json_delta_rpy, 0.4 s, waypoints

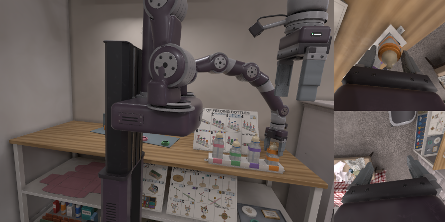R 331 -247 440, 0 0 -100, 0 100 0, 94. L 556 331 104, 0 0 -100, 54 -84 0, 70. Base. Camera 132 -676 455, -16 97 -17, 98 17 5

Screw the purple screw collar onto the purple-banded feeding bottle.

{"right": {"position": {"x": 0.1, "y": 0.0, "z": 0.0}}, "left": {"position": {"x": 0.0, "y": 0.6, "z": 16.7}, "rotation": {"roll": 0.0, "pitch": 0.1, "yaw": -0.3}}, "base": {"forward": 0.1, "left": 0.0, "turn_left": 0.0}}
